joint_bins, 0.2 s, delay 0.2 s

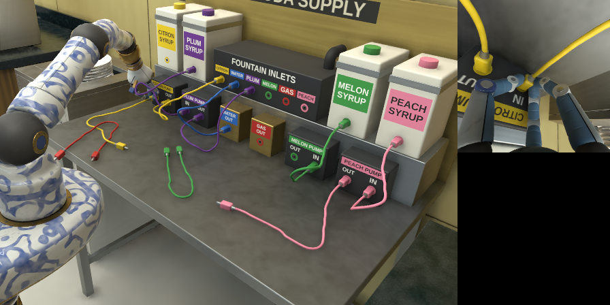R joints -26 63 19 50 -35 48 -44, 686 374 53, 43 9 -90, -9 99 6, 8, tips 0 -26 145, 6 2 147, -3 2 146. Torso joints 475. Base. Camera -230 -817 648, 66 56 -49, 67 -75 4

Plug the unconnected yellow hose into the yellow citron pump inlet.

128 127 128 130 128 127 129 49 128 121 132 133 131 135 122 131 135 128 128 128 128
